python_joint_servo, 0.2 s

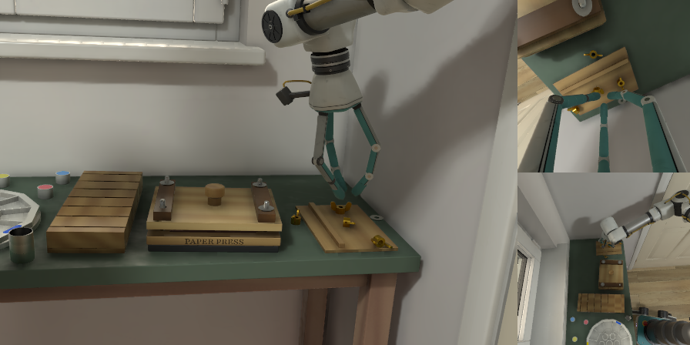R joints 33 70 -57 106 55 -79 80, 474 -511 68, 5 -21 -98, 72 -67 19, 16, tips 0 -14 199, 13 7 199, -12 8 199. Torso joints 443. Base. Camera -451 -380 380, 95 2 -30, 4 -100 5
arm.servo_j([0.581, 1.229, -1.000, 1.854, 0.951, -1.372, 1.404])
arm.gripper.move(0.016)
arm.move_thumb(0.000, -0.014, 0.199)
arm.move_index(0.013, 0.007, 0.199)
arm.move_middle(-0.012, 0.008, 0.199)
torso.move(0.443)
base.move(0.000, 0.000, 0.000)

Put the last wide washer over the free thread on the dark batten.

arm.servo_j([0.587, 1.146, -0.991, 1.691, 0.849, -1.364, 1.756])
arm.move_thumb(0.000, -0.015, 0.199)
